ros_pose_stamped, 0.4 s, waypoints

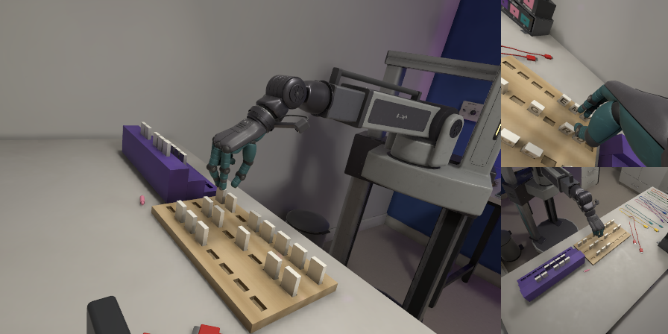R 679 -265 942, 6 -2 -100, 94 -33 6, 19, tips 15 30 122, 23 64 123, 6 64 123, -8 31 78, -18 32 70. Base. Camera 1192 92 1200, -81 -49 -33, -56 81 17
pose: {position: {x: 0.6793, y: -0.2645, z: 0.9416}, orientation: {x: 0.815, y: 0.579, z: 0.016, w: 0.027}}
gripper: {position: 0.0190}
thumb: {thumb_x: 0.0149, thumb_y: 0.0303, thumb_z: 0.1216}
index: {index_x: 0.0232, index_y: 0.0643, index_z: 0.1231}
middle: {middle_x: 0.0063, middle_y: 0.0644, middle_z: 0.1227}
ring: {ring_x: -0.0085, ring_y: 0.0314, ring_z: 0.0785}
little: {little_x: -0.0179, little_y: 0.0324, little_z: 0.0700}
base: {forward: 0.0000, left: 0.0000, turn_left: 0.000}

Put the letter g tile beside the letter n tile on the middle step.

pose: {position: {x: 0.7117, y: -0.1887, z: 0.9089}, orientation: {x: 0.810, y: 0.586, z: 0.010, w: 0.016}}
gripper: {position: 0.0196}
thumb: {thumb_x: 0.0151, thumb_y: 0.0304, thumb_z: 0.1216}
index: {index_x: 0.0232, index_y: 0.0645, index_z: 0.1228}
middle: {middle_x: 0.0063, middle_y: 0.0636, middle_z: 0.1228}
ring: {ring_x: -0.0085, ring_y: 0.0313, ring_z: 0.0780}
little: {little_x: -0.0177, little_y: 0.0329, little_z: 0.0703}
base: {forward: -0.0001, left: 0.0001, turn_left: 0.001}
